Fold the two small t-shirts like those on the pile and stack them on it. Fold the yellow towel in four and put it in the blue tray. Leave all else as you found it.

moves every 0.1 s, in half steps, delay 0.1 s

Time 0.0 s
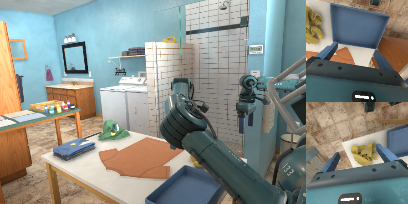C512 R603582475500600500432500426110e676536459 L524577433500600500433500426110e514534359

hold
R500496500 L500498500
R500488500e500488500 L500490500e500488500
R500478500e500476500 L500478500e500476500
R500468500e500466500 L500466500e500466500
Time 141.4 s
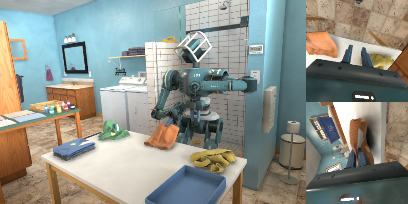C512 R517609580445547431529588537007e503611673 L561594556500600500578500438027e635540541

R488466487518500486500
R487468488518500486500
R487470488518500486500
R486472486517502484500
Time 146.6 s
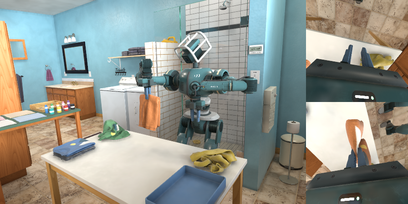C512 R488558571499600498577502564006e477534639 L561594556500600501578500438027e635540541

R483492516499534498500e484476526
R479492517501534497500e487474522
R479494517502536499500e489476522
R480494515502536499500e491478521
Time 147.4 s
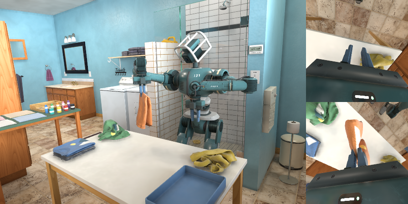C512 R480556578500600500599500517006e472524648 L561594556500600500578500438027e635540541

R486494512500536500500e497476519
R487496512500534500500e496484517
R487496512500534500500
R489496511500534500500
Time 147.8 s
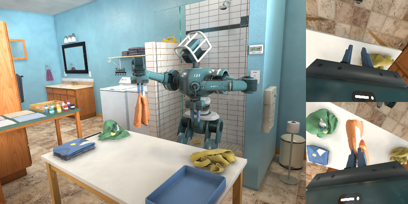C512 R477554580500600500600500490006e471519652 L561594556500600501578500438027e635540541

R492496512500534500500
R492496512500534500500
R490496513500536500500
R489496511500536500500
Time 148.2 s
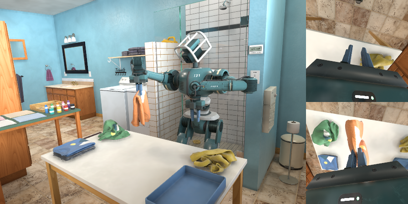C512 R475554583500600500594500465006e470519655 L561594556500600500578500438027e635540541

R491496510500534500500
R491496510500534500500
R488496509500534500500
R488494509498534501500e497490514
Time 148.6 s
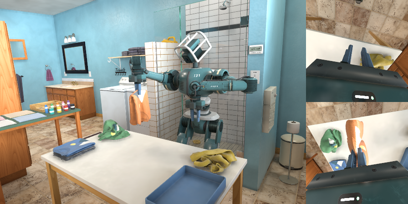C512 R473553585500600500581500442006e469518657 L561594556500600500578500438027e635540541

R490494508498536501500
R490496508496534500500
R490496508496534500500
R490496508496534501500
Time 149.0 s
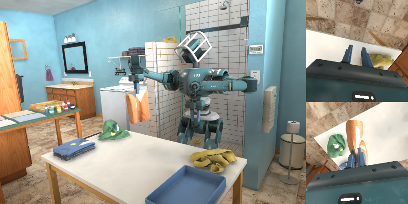C512 R470552587499600498564498423006e468517660 L561594556500600501578500438027e635540541

R490496508496534501500
R490496508496534501500
R490496506496536501500
R491496506496536501500
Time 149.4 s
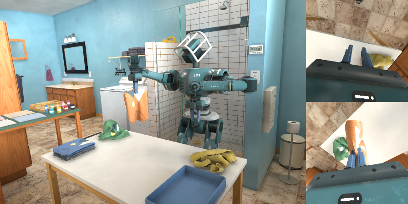C512 R468551589497600495542497409006e467517663 L561594556500600500578500438027e635540541

R492496507496534500500e497492514
R492496507496534500500e498490512
R492496507496534501500e498494512
R493494505494536500500e497496510
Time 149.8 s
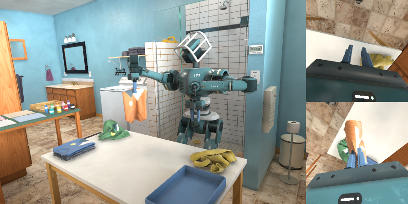C512 R467550590495600493517494402006e466516666 L561594556500600500578500438027e635540541

R495494504491536499500e496496517
R495496504491534499500
R493496505491534499500
R493496505491534499500
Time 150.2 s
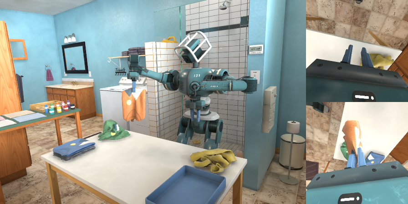C512 R465549591493599489491488401006e465515669 L561594556500600500578500438027e635540541

R495494504491534499500
R497494503489534500500
R497494503489534500500
R495496504491534499500
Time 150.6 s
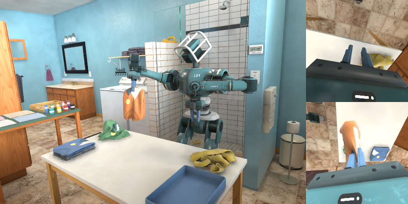C512 R464548592490598484466481408006e464515672 L561594556500600501578500438027e635540541

R497496503491534499500
R497498503491536499500e501492513
R497498503492532501500
R498498501494520500500
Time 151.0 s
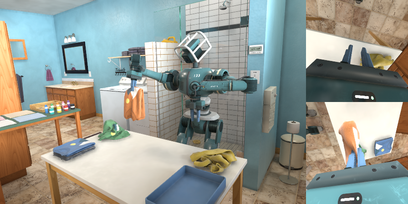C512 R463548592485597481444476421005e464514675 L561594556500600501578500438027e635540541

hold
hold
hold
hold
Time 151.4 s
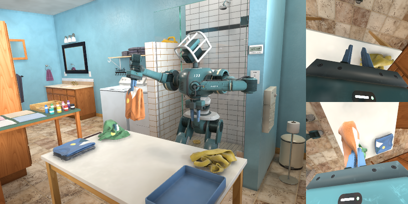C512 R463548592484597479439474425005e464514676 L561594556500600500578500438027e635540541

B502498500
B508494500
B515489500
B523483500
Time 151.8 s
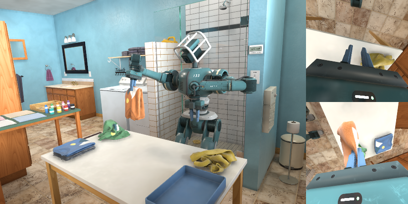C512 R461547592484596479439474425005e463514676 L559594556500600500578500438027e633540541

B530478500
B535473500
B539470500
B544467500
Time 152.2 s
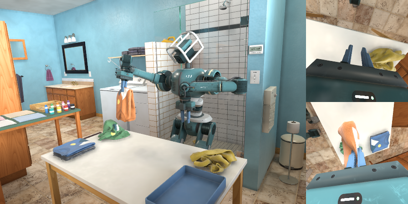C512 R445548588484597480439474425005e448514672 L542594551500600500578500438027e619540537

B546465500
B548463500
B548463499
B548464499
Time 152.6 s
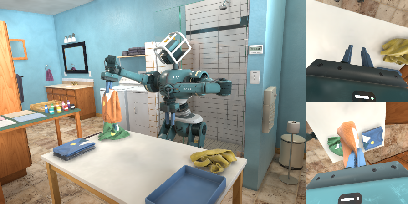C512 R420548582484597480439474425005e424514666 L518594546500600500578500438027e595540532

B545466500
B542469500
B536473500
B531477500
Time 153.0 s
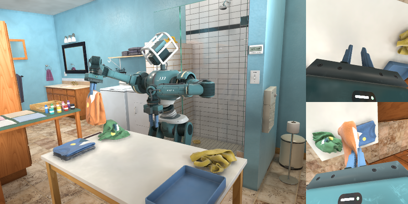C512 R397548576484597480439474425005e400514661 L494594540500600501578500437027e571540526

B525481500
B518486500
R503498501 B510492500
hold
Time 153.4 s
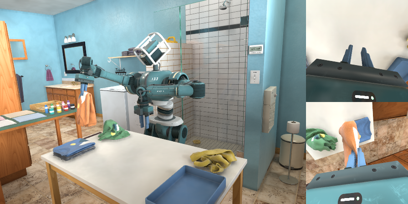C512 R385548573484597480439474425005e387514657 L482594537500600501578500438027e557540522

hold
hold
hold
hold
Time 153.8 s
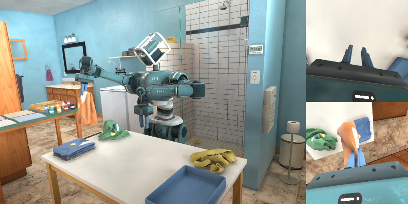C512 R385548574484597479439474425005e386514657 L482594537500600500578500438027e556540522

hold
hold
hold
hold
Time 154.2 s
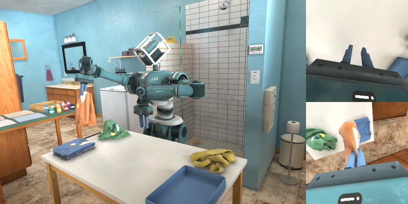C512 R385548574484597480439474425005e386514657 L482594537500600500578500438027e556540522

hold
hold
hold
hold
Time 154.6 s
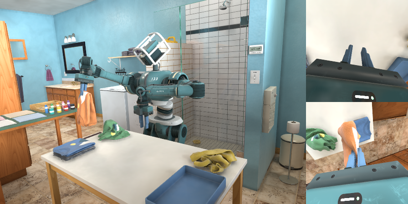C512 R385548574484597480439474425005e386514657 L482594537500600500578500438027e556540522

hold
hold
hold
hold
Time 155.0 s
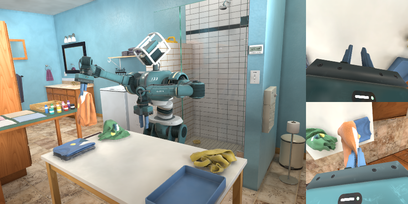C512 R385548574484597480439474425005e386514657 L482594537500600500578500438027e556540522

hold
hold
hold
hold
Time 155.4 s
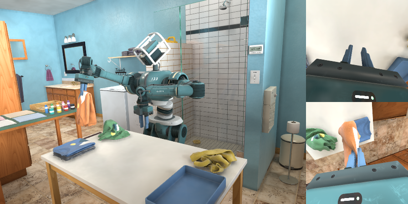C512 R385548574484597480439474425005e386514657 L482594537500600500578500438027e556540522

hold
hold
hold
hold
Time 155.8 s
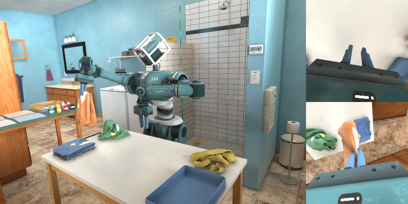C512 R385548574484597480439474425005e386514657 L482594537500600500578500438027e556540522

hold
hold
hold
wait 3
R492502490497500503500 L486498497498512505500
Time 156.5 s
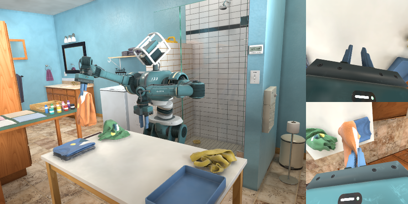C512 R385548574484597480439474425005e386514657 L482594537500600500578500438027e556540522

R484506481495500504500 L470496495494524511500
R479510474495500504500 L459494495493530514500
R477510470493500505500 L457492494493530514500
R477512468493500505500 L452492493493532514500
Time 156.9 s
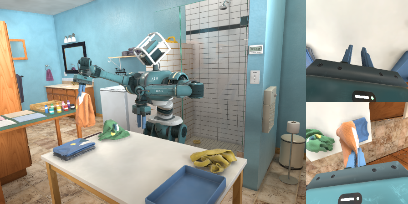C512 R382549570482596477440471426005e386515655 L477593536494600498568502427027e554540522

R474512467493500505500 L449492492493532514500
R471512464493500505500 L447492491494530513500
R472512462493500505500 L442490491493528514500
R470514463494500507500 L441490492493528514500
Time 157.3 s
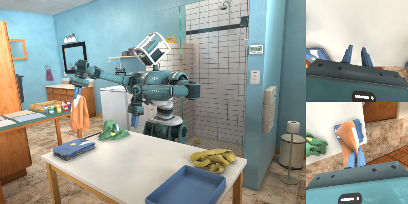C512 R376551563478594473441465427005e386517651 L466591535483598496549505413027e549541521

R470512463494500507500 L441490492493530514500
R469514461493500505500e507504475 L441492492493530514500
R471512460491500506500 L440492490495530515500
R470512463491500506500 L438490490495530515500e472500500
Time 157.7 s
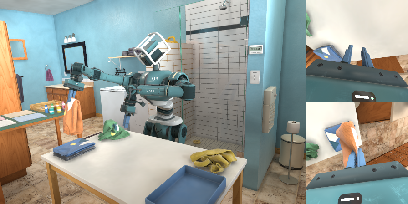C512 R370555555475592469443460429005e387519646 L453589533472596495529503404027e543541521

R471512464493500505500 L438490490493530514500
R471512466493500505500 L441490492493530514500
R475512465493500505500 L441490492493530514500
R477510468494500507500 L442490491493530514500
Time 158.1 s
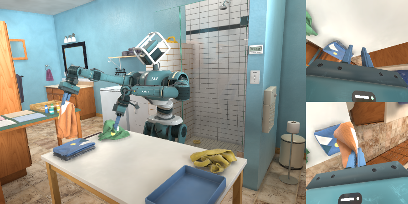C512 R364557547472589464444454431005e389520640 L440587531462593499506501400027e536542522

R478508472494500507500 L445492492493528514500
R480508476493500505500 L449492492493528516500
R484508481493500505500 L451492492493530516500
R491504488 L456494492493530514500
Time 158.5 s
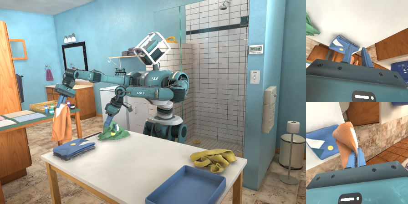C512 R359559541468586460446449433005e390523636 L428585529453588504484496401027e529544523

L457492496493530514500
L464492495493530514500
L470494495493528514500
L481498497495516509500
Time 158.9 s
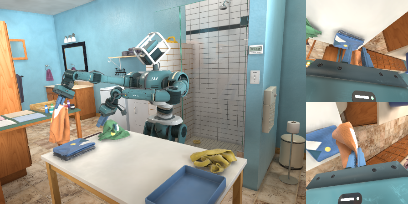C512 R358560539467585459447447434005e391524635 L419584528446583511463488408027e524547525

hold
hold
L502500499500500500500
L502500499
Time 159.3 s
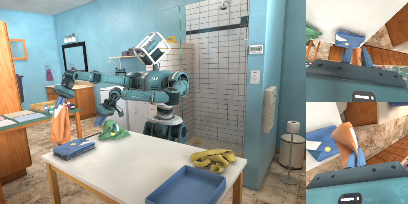C512 R358560539467585459447447434005e390524635 L417584527443581513457485411027e522548525

hold
hold
hold
hold
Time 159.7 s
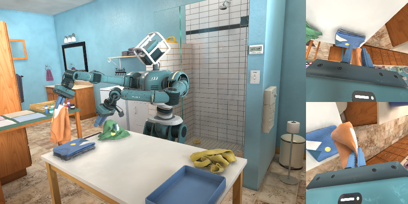C512 R358560539467585459447447434005e390524635 L417584527444581513457485411027e523548525

hold
hold
hold
hold
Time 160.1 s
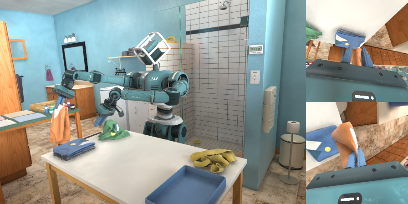C512 R358560539467585459447447434005e390524635 L417584527444581513457485411027e523548525

hold
hold
hold
hold
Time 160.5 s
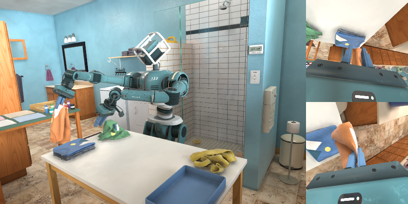C512 R358560539467585459447447434005e390524635 L417584527444581513457485411027e523548525

hold
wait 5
R493504494496500501500
R488510486495500504500
R481516480495500504500
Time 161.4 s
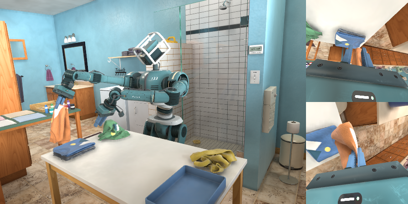C512 R357560539467584458447446434005e390524635 L417584527444581513457485411027e523548525

R480516476495500504500
R478518477495500504500
R480518478495500504500
R485518484495500504500
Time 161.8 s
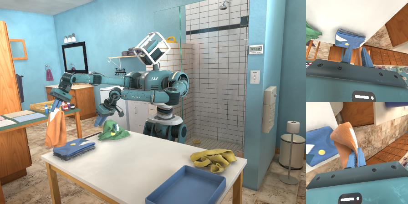C512 R353564534464582455449443436005e392527631 L417584527444581513457485411027e523548525

R491520488494500502500
R496522495496500501500
R501524502
R504526505
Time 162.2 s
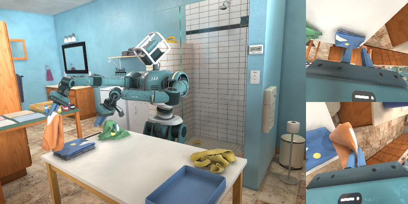C512 R351568531463580453450440438005e392530629 L417584527444581513457485411027e523548525

R506526509
R506524510e491504514
R509524512e491500516 Le500494500
R512520514498500501500
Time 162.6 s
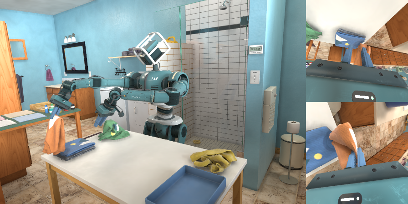C512 R352574533462580453450440438005e390532632 L417584527444581513457485411027e523548525

R516514519496500501500
R519514525497500503500
R522514528497500503500
R525514531497500503500
